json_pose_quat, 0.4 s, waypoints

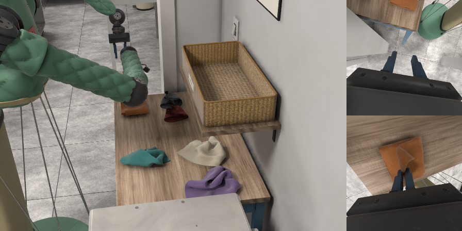R 492 354 844, 0 -32 -95, 1 -95 32, 7. L 451 625 955, 1 -43 -90, -100 -1 0, 40. Base. Camera 495 -1550 1871, 9 85 -52, 99 -12 -3
{"right": {"position": [0.492, 0.354, 0.844], "rotation": [0.161, 0.987, 0.004, -0.003], "gripper": 0.007}, "left": {"position": [0.451, 0.625, 0.955], "rotation": [0.153, 0.695, -0.685, 0.156], "gripper": 0.040}, "base": [0.000, 0.000, 0.000]}

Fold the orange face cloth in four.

{"right": {"position": [0.492, 0.361, 0.821], "rotation": [0.181, 0.984, 0.003, -0.003], "gripper": 0.005}}
